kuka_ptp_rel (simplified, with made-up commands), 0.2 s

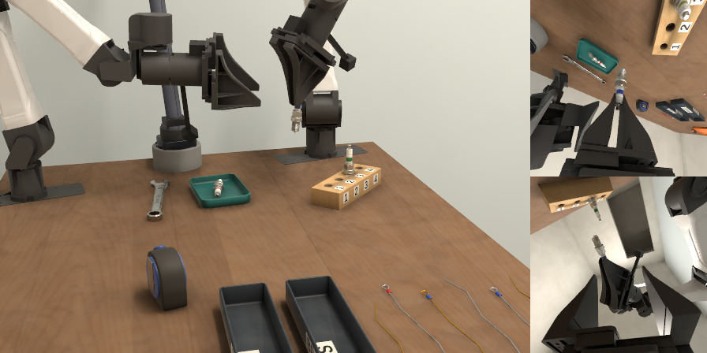R joints 66 -12 146 -40 85 9, 209 95 979, 32 95 -6, -93 33 15, 74. L joints 22 -16 108 68 61 -44, 265 155 975, 9 -56 -82, 95 28 -9, 10. Camera 1345 -323 1234, -88 34 -32, 37 93 -3

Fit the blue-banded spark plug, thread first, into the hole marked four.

R: PTP_REL {A1 3.53, A2 -3.50, A3 -5.57, A4 13.89, A5 1.03, A6 2.04}
R: GRIP(74.8)
L: PTP_REL {A1 -6.16, A2 -4.80, A3 5.89, A4 1.24, A5 -0.46, A6 -13.26}
L: GRIP(0.0)
